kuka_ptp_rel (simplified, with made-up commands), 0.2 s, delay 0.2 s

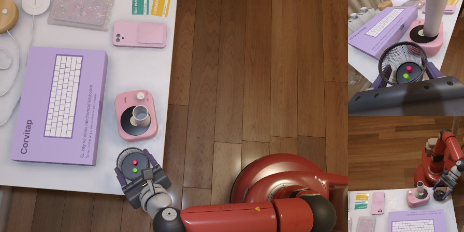R joints -17 12 -10 76 -48 67 70, 628 -68 51, 50 -64 -57, -79 -62 0, 80. Torso joints 74. Camera 514 29 996, 1 -24 -97, -100 -8 1

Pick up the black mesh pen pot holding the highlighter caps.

PTP_REL {A1 2.29, A2 -0.19, A3 0.55, A4 -4.20, A5 6.77, A6 -0.78, A7 -1.84}
GRIP(73.6)
